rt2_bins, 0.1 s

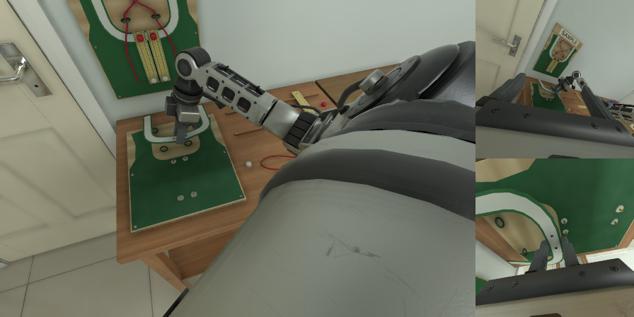R 487 -305 881, 18 28 -94, -84 55 0, 26. L 399 93 1147, 55 -83 -7, -78 -54 32, 110. Base. Head -52 52. Camera 87 -59 1342, 38 -48 -79, -78 -62 0

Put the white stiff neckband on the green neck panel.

0 129 130 128 128 128 128 204 128 128 128 128 128 128 0 128 128 128 128 128
